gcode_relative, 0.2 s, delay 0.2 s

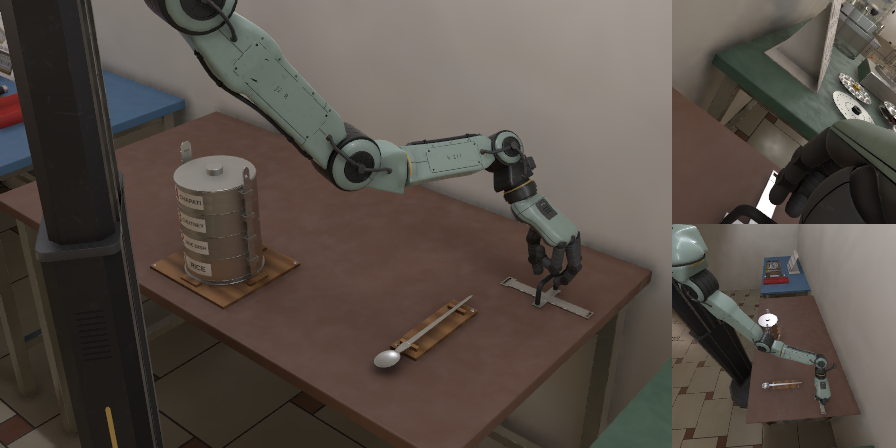R 728 84 66, 0 0 -100, 60 -80 0, 30, tips 19 32 149, 31 81 150, 8 81 150, -13 48 80. Base. Camera 58 -1264 999, 15 86 -49, 98 -19 -2

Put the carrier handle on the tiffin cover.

G91 G1 X-0.1 Y0.0 Z-0.3 A0.0 B0.0 C0.0 S29.4
M100 (thumb) 0.0 1.0 0.0
